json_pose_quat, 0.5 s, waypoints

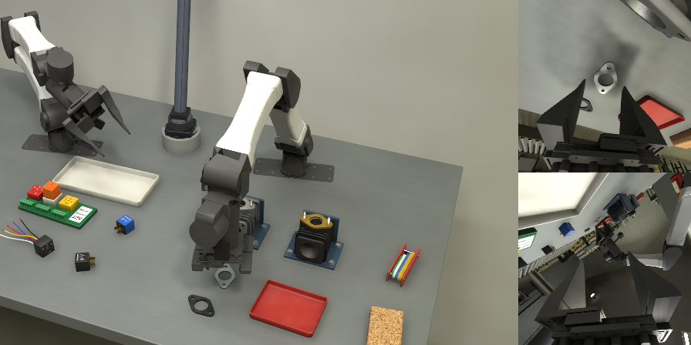R 196 -107 129, 53 80 -29, -69 60 41, 75. L 449 197 32, 11 -1 -99, -11 99 -2, 62. Camera 1453 393 1049, -79 -10 -61, -15 99 2
{"right": {"position": [0.196, -0.107, 0.129], "rotation": [0.453, -0.216, 0.772, 0.390], "gripper": 0.075}, "left": {"position": [0.449, 0.197, 0.032], "rotation": [0.055, -0.054, 0.997, -0.008], "gripper": 0.062}}

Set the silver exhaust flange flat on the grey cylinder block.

{"left": {"position": [0.451, 0.199, 0.013], "rotation": [0.053, -0.052, 0.997, -0.003]}}
